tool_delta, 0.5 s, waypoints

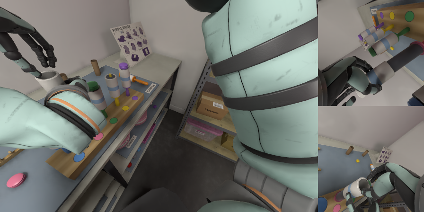R -249 141 227, 0 100 2, -14 -2 99, 27, tips 13 19 105, 18 59 105, 4 59 105. L -244 208 225, -92 31 26, -27 0 -96, 38, tips 13 -15 104, 18 -65 106, 3 -66 105. Base. Head -29 37. Camera 1306, 7 73 68, 100 -10 0

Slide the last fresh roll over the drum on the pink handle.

R500501502500501500499t500500500i500500501m500500500 L501499501500500500485t503495499i500503500m500502499 B500500500
